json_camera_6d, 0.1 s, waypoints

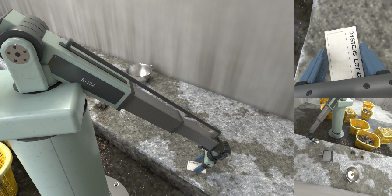R 297 398 1280, -49 60 63, 26 -59 76, 64. Camera 1119, -2 -79 -61
{"arm": {"position": [0.297, 0.398, 1.280], "rotation": [-0.829, -0.543, -0.134, 0.264, -0.592, 0.761], "gripper": 0.064}}

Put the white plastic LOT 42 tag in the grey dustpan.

{"arm": {"position": [0.298, 0.399, 1.281], "rotation": [-0.834, -0.535, -0.133, 0.261, -0.596, 0.760], "gripper": 0.059}}
